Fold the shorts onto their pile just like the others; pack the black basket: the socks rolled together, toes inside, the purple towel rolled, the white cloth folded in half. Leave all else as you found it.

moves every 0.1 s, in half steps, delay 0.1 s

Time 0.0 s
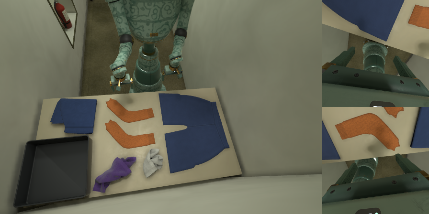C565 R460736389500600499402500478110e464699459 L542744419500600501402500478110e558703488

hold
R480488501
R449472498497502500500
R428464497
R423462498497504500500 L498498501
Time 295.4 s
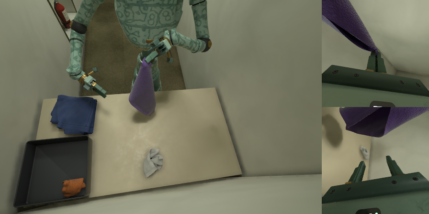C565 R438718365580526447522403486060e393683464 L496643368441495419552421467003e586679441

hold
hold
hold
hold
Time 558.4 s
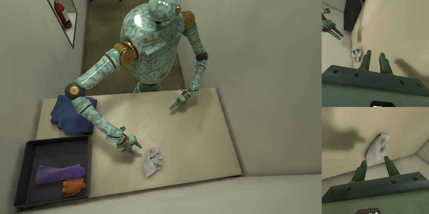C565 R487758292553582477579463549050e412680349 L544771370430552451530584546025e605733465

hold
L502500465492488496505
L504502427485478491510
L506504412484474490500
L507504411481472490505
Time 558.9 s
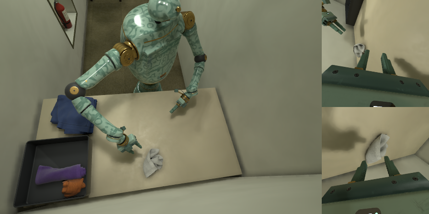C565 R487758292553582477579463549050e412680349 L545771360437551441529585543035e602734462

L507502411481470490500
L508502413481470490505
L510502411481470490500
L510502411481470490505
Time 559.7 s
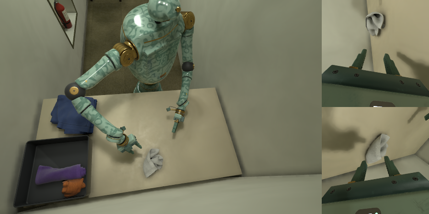C565 R487758292553582477579463549050e412680349 L548773324473538411526591531050e576737443

L503498497499498498500
hold
hold
hold
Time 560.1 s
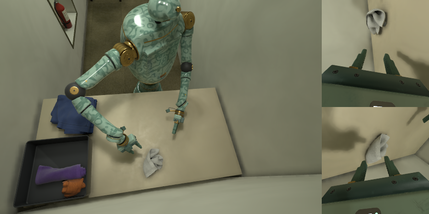C565 R487758292553582477579463549050e412680349 L548773323475537411527591531050e573737442

R503500500506512501500
R506502501511526504500
R510504502514530504500
R513506503514530504500
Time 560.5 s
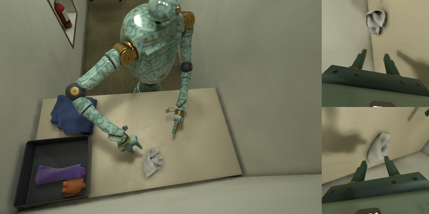C565 R488759292549584476585462537050e412681349 L548773323475537411527591531050e573737442

R514508501514530504500
R517508502515530503500
R521510503517530504500
R524512504515530506500
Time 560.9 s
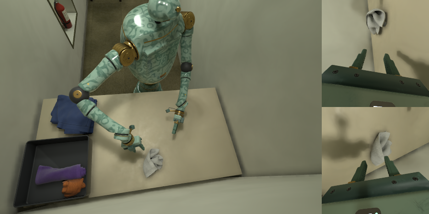C565 R492761292541588476591461513050e415686347 L548773323475537411527591531050e573737442

R524514504514530504500
R525516505514530504500
R528516506514530504500
R529516504515530503500
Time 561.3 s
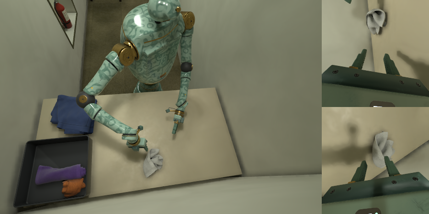C565 R497764293533592478593464488050e420694345 L548773323475537411527591531050e573737442

R531518506515530503500
R532520507514530504500
R532520507514530504500
R534520506514528504503
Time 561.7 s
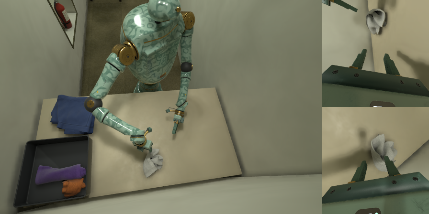C565 R504768294526595482588469464050e428702343 L548773323475537411527591531050e573737442

R535522508514528507500
R538524508515526509500
R546528509513520513500
R552534509511516517500
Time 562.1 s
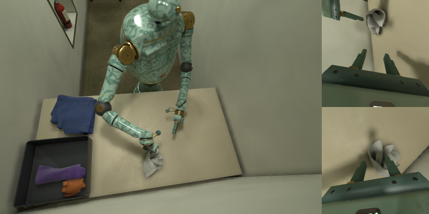C565 R512774295517598488580479444053e440708340 L548773323475537411527591531050e573737442

R553540511512516518500
R546546509512514518500
R529552507511510514500
R512554505508506509500
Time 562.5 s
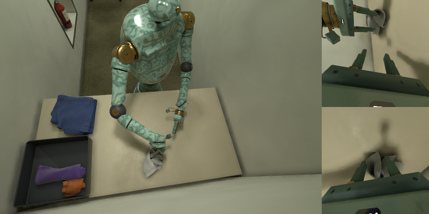C565 R523783297503600497576495435053e459714339 L548773323475537411527591531050e573737442

R504534505504502505500
R500510503501500502500
hold
hold
R500500500
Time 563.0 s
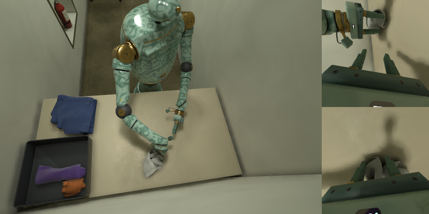C565 R523789298500600500575500433053e467716340 L548773323475537411527591531050e573737442

hold
hold
R500504500
R498510501
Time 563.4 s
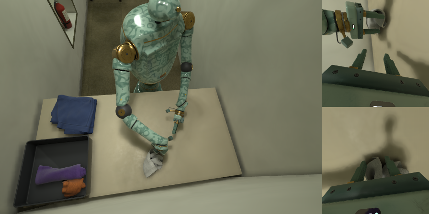C565 R523790297500600500575500433053e467716340 L548773323475537411527591531050e573737442

R498514501
R498514501
R500514500
R500512500500498500500
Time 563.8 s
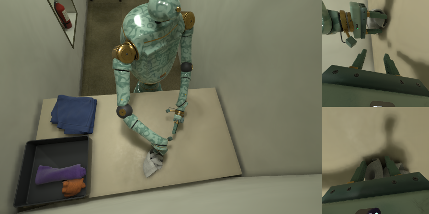C565 R523793298500600500575500433053e468717341 L548773323475537411527591531050e573737442

hold
hold
hold
R500500500
R500502500
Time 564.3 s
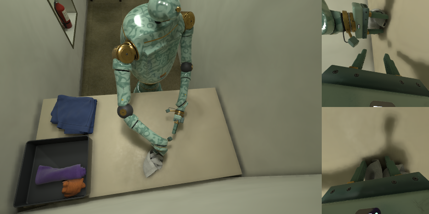C565 R523794297500600500575500434053e469718341 L548773323475537411527591531050e573737442

hold
R500502503
hold
hold
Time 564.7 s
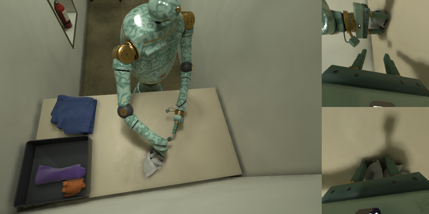C565 R523794298500600500575500434053e469718341 L548773323475537411527591531050e573737442

R500500500500500500492
hold
hold
hold
R500500500500500500493
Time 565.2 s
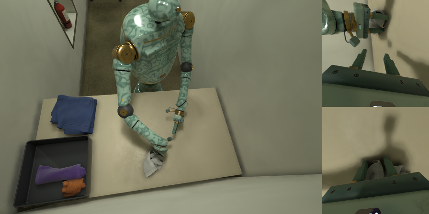C565 R523795298500600500575500434045e469718341 L548773323475537411527591531050e573737442

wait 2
R501500502
hold
R498502501
R498502501500500500492
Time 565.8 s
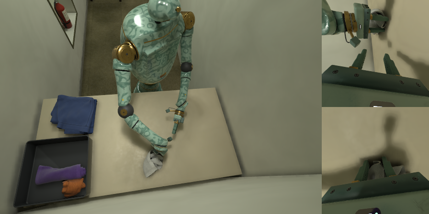C565 R523795298500600500575500434038e470718341 L548773323475537411527591531050e573737442

hold
hold
hold
R500500500500500500492
R500502500
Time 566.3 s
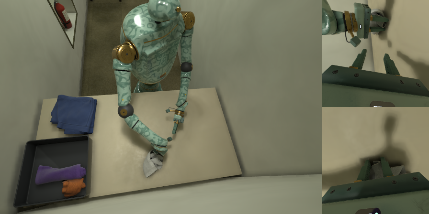C565 R523795298500600500575500434022e470718341 L548773323475537411527591531050e573737442

hold
hold
R500500500500500500492
hold
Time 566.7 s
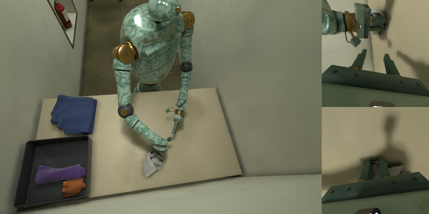C565 R523795298500600500575500434015e470718341 L548773323475537411527591531050e573737442

R498502501
hold
R498502501500500500493
hold
hold
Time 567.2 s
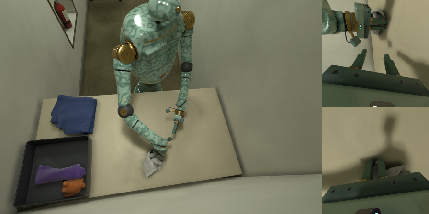C565 R523795298500600500575500434012e469718341 L548773323475537411527591531050e573737442

R500500500
R500502500500500500494
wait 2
R498500501
hold
R500502500
hold
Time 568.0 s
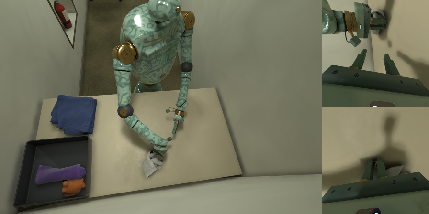C565 R523795298500600500575500434012e469718341 L548773323475537411527591531050e573737442

hold
hold
R500478500497502497500
R501456502494504492500
R500444503492502491500
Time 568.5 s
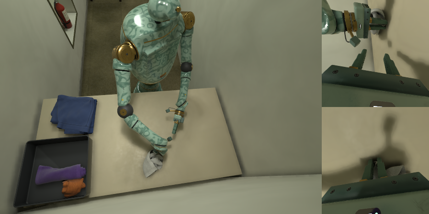C565 R523794298501600499575498434012e468718341 L548773323475537411527591531050e573737442

R498444504492502491500
R498444504492502491500
R498444501492504491500
R498444501492504491500
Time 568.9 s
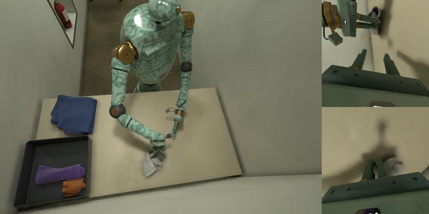C565 R523782298508599492573489433012e457715339 L548773323475537411527591531050e573737442

R500446503491504489500
R501446502490504485500
R501446502490506482500
R500444500490506482500
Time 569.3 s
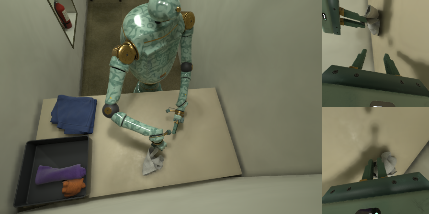C565 R523768298518597484568476431012e446709339 L548773323475537411527591531050e573737442

R500442500490506482500
R498444501489506480500
R498444501489506480500
R501442502489506480500
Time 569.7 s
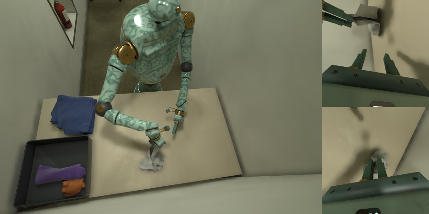C565 R523758299529593477562463431012e440706339 L548773323475537411527591531050e573737442

R501444502489506480500
R501442502489506480500
R498444501490506482500
R501442502489506480500
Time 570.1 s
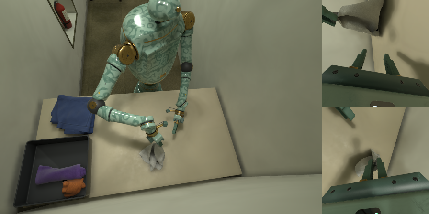C565 R523745299541585467552449431012e432701341 L548773323475537411527591531050e573737442

R501442502491506479500
R503442503491504476500
R505440503491502474500
R505440503493502472500
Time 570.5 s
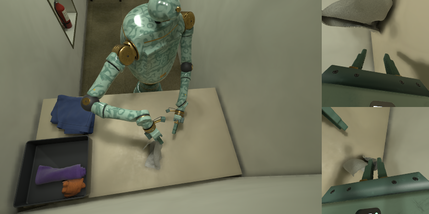C565 R523731299554574459538435434012e423694343 L548773323475537411527591531050e573737442

R504440505493502472500
R504440505493500472500
R504440505493500472500
R503438503491502471500
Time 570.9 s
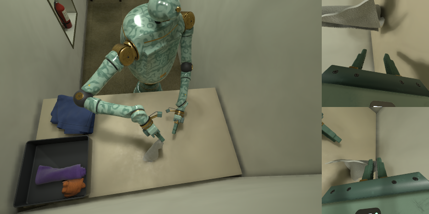C565 R524720300566561455525427437012e418688345 L548773323475537411527591531050e573737442

R504438505491502471500
R504440505493500472500
R504440505491500474500
R504438505491502474500
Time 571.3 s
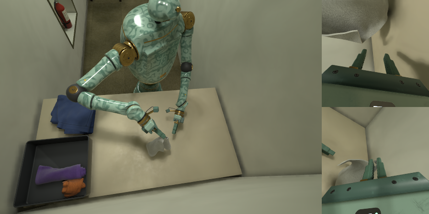C565 R525707301576543451508419441010e413679348 L548773323475537411527591531050e573737442

R504442507493500472500
R502464506496500483496
hold
hold
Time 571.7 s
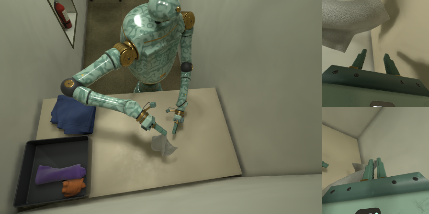C565 R525696302582527449493417445007e411671349 L548773323475537411527591531050e573737442

hold
R500500500500500500497
hold
R500498500500500500497
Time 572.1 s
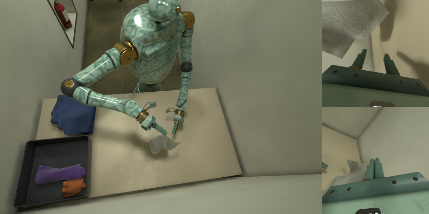C565 R525696302582526449493417445003e411672349 L548773323475537411527591531050e573737442

hold
hold
hold
hold
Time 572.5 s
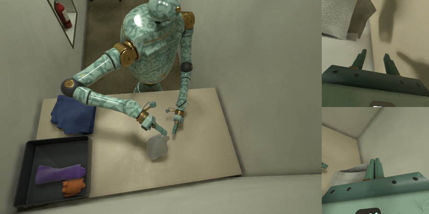C565 R525696302582526449493417445002e411672349 L548773323475537411527591531050e573737442

hold
hold
hold
hold
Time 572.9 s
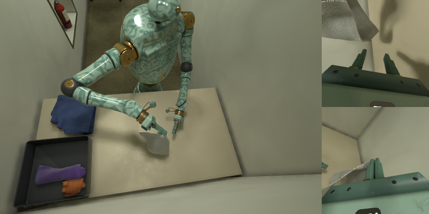C565 R525696302582526449493417445002e411672349 L548773323475537411527591531050e573737442

hold
hold
hold
hold
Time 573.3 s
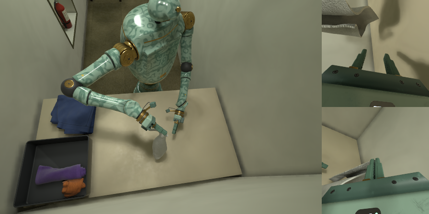C565 R525696302582526449493417445002e411672349 L548773323475537411527591531050e573737442

hold
hold
hold
hold
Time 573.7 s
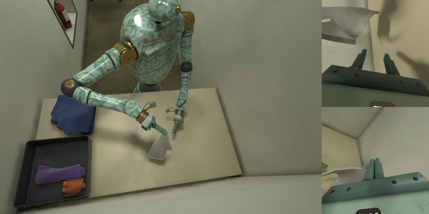C565 R525696302582526449493417445002e411672349 L548773323475537411527591531050e573737442

hold
hold
hold
hold
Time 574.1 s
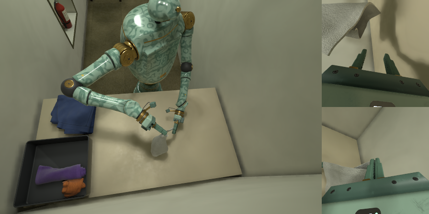C565 R525696302582526449493417445002e411672349 L548773323475537411527591531050e573737442

hold
hold
hold
hold
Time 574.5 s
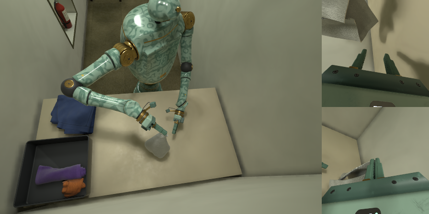C565 R525696302582526449493417445002e411672349 L548773323475537411527591531050e573737442

hold
hold
hold
hold
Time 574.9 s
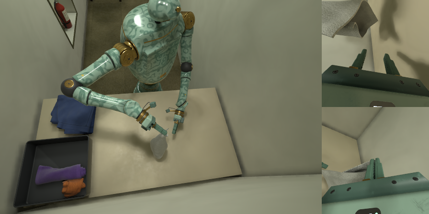C565 R525696302582526449493417445002e411672349 L548773323475537411527591531050e573737442

hold
hold
hold
hold
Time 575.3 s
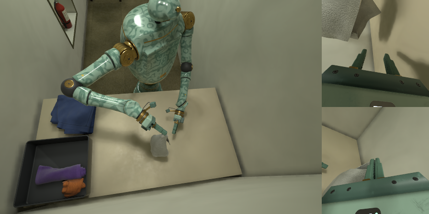C565 R525696302582526449493417445002e411672349 L548773323475537411527591531050e573737442

hold
hold
hold
hold
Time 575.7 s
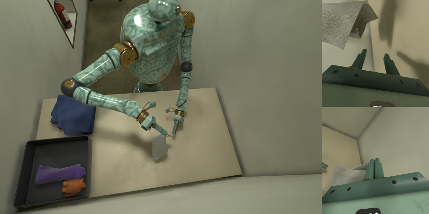C565 R525696302582526449493417445002e411672349 L548773323475537411527591531050e573737442

hold
hold
hold
hold
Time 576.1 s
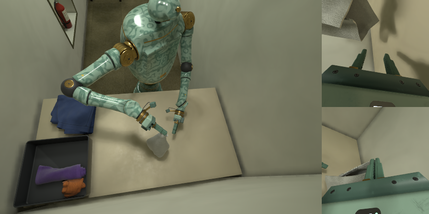C565 R525696302582526449493417445002e411672349 L548773323475537411527591531050e573737442

hold
hold
hold
hold
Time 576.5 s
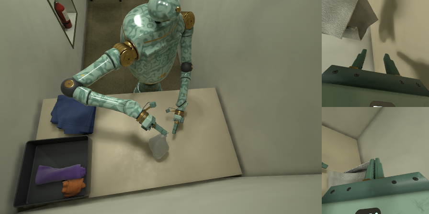C565 R525696302582526449493417445002e411672349 L548773323475537411527591531050e573737442

hold
hold
hold
hold
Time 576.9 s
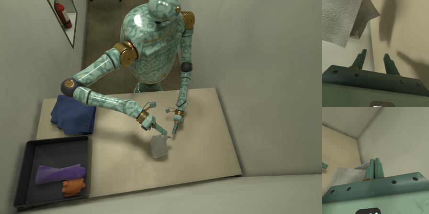C565 R525696302582526449493417445002e411672349 L548773323475537411527591531050e573737442

hold
hold
hold
hold
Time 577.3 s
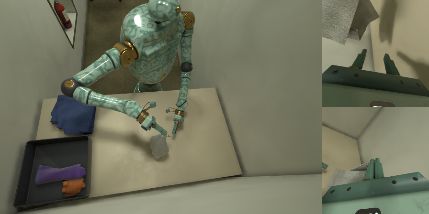C565 R525696302582526449493417445002e411672349 L548773323475537411527591531050e573737442

hold
hold
hold
hold
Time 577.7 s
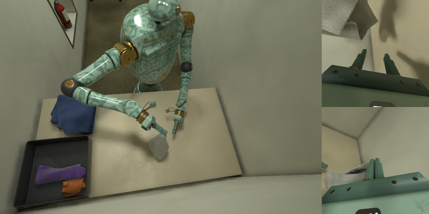C565 R525696302582526449493417445002e411672349 L548773323475537411527591531050e573737442

hold
hold
hold
R501500502
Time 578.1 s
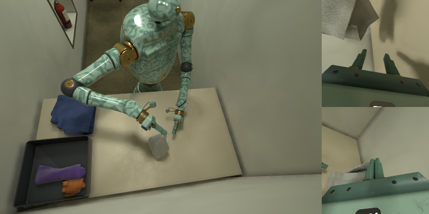C565 R525696302582526449493417445002e411672349 L548773323475537411527591531050e573737442

R503500503 L503500503 B500500499
R505498503500498500500 L505500503500498500500 B500500497
R510498502 L508498504 B500500496
R511498501500498500500 L511498504500498500500 B500500494
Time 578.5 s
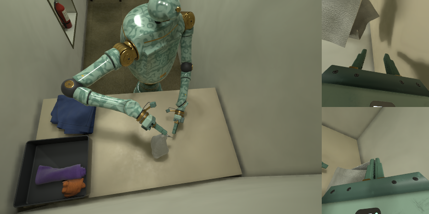C565 R525696302582527449493417445002e411673349 L548773323475537411527591531050e573737442

R515500503500496500500 L515500506500496500500 B500500493
R518500503 L516500507500496500500 B500500491
R521500503500496500500 L519498508500496500500 B500500490
R525498502500496500500 L522498508500496500500 B500500488
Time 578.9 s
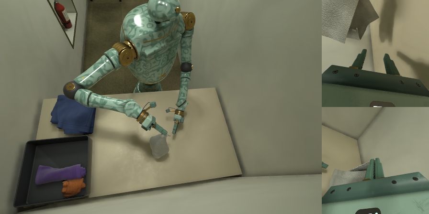C565 R525696302582527450493417445002e411680350 L548773323475538411527591531050e573738442

R529498504500494500500 L525500508500494500500 B500500487
R531498506499494498500 L526500510500494500500 B500500485
R532500507499494498500 L529498510500494500500 B499500484
R534500506500494500500 L530498511500492500500 B499500483
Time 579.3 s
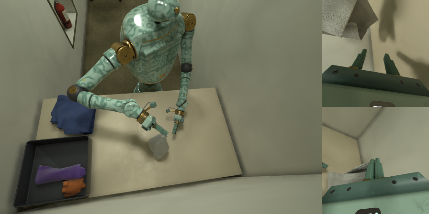C565 R526696302582526450493417445002e411688351 L549773323475538411527591531050e574740443

R539498507500492500500 L531498513498492501500 B500500482
R541500505500492500500 L536500512500492500500 B500500481
R544500506500492500500 L537500511500492500500 B500500480
R543498508500492500500 L537500513500492500500 B500500480
